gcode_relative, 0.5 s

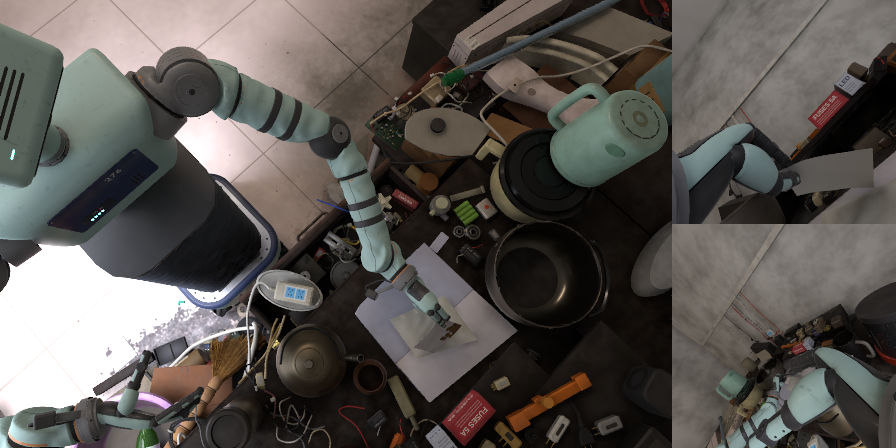R 425 -107 393, -16 98 -9, 97 14 -21, 81, tips 13 -10 103, 18 89 104, 3 90 105. L 715 300 101, 84 2 -54, -54 -2 -84, 0, tips 12 -29 104, 15 -40 104, 5 -37 57. Camera 543 139 1135, -15 14 -98, 70 71 0

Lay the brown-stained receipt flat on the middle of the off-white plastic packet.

T2 G91 G1 X-10.3 Y12.2 Z-38.3
